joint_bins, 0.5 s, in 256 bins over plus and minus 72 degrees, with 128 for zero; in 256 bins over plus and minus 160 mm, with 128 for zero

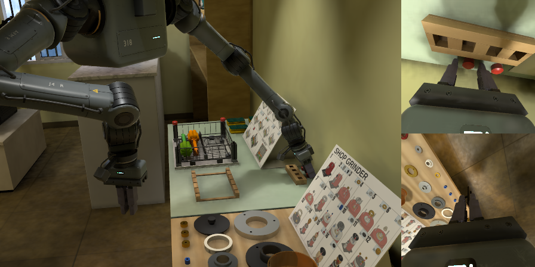R joints 39 72 -74 131 -73 -32 32, 250 -313 251, 0 0 -100, -94 -34 1, 12. L joints 26 46 -62 48 -21 -21 105, 464 546 21, 33 24 -91, -59 81 0, 46. Torso joints 616. Base. Camera 853 -933 742, -50 80 -34, 86 51 -4

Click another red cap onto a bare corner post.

128 128 128 128 128 128 128 32 128 127 128 126 129 129 127 15 128 128 128 128
